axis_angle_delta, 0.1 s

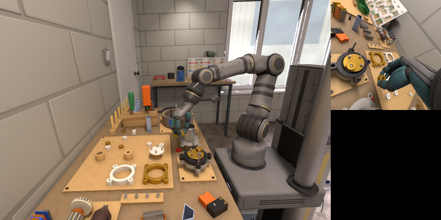R 358 72 106, 0 -1 -100, 85 53 0, 12, tips 13 26 104, 20 50 105, 5 51 105. Base. Camera 418 614 383, -1 -94 -33, -100 2 -3

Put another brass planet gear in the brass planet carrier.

position: -3.4 5.5 2.2; rotation: 0.51 0.36 -0.78 0.5; gripper: 0.0; thumb: 0.1 1.3 -0.4; index: -0.1 -0.6 -0.2; middle: 0.0 -0.6 -0.3
base: 0.0 0.0 0.0
